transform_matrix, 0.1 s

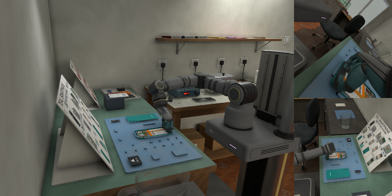R 405 -73 8, 0 2 -100, -3 100 2, 11, tips 14 21 88, 15 54 88, 5 37 60. Base. Camera 804 749 452, -32 -90 -30, -94 33 1
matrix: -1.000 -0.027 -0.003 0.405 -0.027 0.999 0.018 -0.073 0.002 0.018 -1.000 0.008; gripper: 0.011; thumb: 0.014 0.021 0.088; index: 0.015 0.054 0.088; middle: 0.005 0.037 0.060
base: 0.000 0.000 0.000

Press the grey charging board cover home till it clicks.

matrix: -1.000 -0.029 -0.007 0.405 -0.029 0.999 0.022 -0.071 0.006 0.022 -1.000 0.000; gripper: 0.006; thumb: 0.015 0.025 0.089; index: 0.015 0.054 0.089; middle: 0.005 0.037 0.057
